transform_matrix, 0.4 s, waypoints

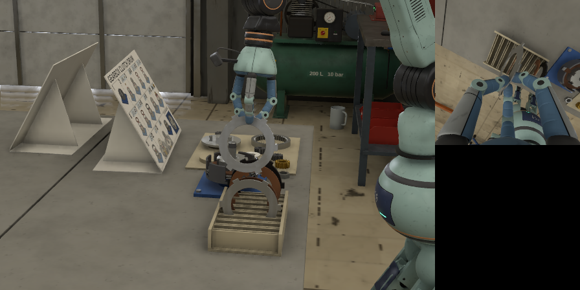R 427 256 251, 10 18 -98, -23 -95 -20, 7, tips 0 -4 145, 12 8 146, -12 8 146. Base. Camera 547 1740 644, -3 -96 -29, -100 3 1
matrix: 0.968 -0.230 0.100 0.427 -0.245 -0.953 0.177 0.256 0.055 -0.196 -0.979 0.251; gripper: 0.007; thumb: 0.000 -0.004 0.145; index: 0.012 0.008 0.146; middle: -0.012 0.008 0.146
base: 0.000 0.000 0.000

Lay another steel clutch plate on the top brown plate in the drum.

matrix: 0.897 -0.289 0.334 0.421 -0.431 -0.736 0.522 0.121 0.094 -0.613 -0.785 0.230; gripper: 0.003; thumb: 0.000 0.010 0.136; index: 0.009 -0.005 0.141; middle: -0.008 -0.005 0.141
